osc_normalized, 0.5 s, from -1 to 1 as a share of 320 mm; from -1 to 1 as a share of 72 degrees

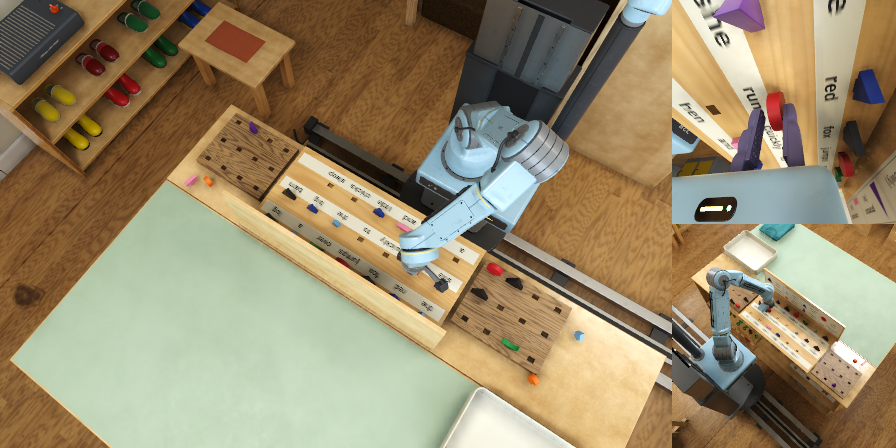R 473 48 35, -1 -1 -100, 100 1 -1, 22. Base. Camera 863 173 1342, -27 -26 -93, -57 82 -6

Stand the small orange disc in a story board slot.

[0.028, 0.151, 0.120, 0.001, -0.001, -0.041, 0.39, 0.000, 0.000, 0.000]
